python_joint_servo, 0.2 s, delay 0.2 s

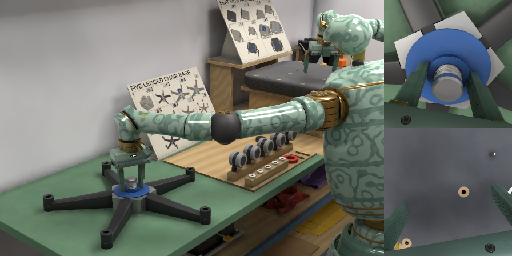R joints 155 62 -114 115 148 -123 131, 477 -329 274, 18 -15 -97, -64 -77 0, 110. L joints 101 73 -87 53 124 -105 -5, 506 655 63, 1 -1 -100, 32 95 0, 51. Torso joints 179. Base. Camera -673 1587 758, 66 -67 -32, -71 -70 0
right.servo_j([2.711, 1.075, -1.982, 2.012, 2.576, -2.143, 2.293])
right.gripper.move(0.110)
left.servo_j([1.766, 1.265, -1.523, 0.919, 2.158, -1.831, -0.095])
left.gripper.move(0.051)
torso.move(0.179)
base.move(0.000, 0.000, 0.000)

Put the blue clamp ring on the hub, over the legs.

left.servo_j([1.767, 1.264, -1.522, 0.916, 2.159, -1.834, -0.095])
left.gripper.move(0.068)
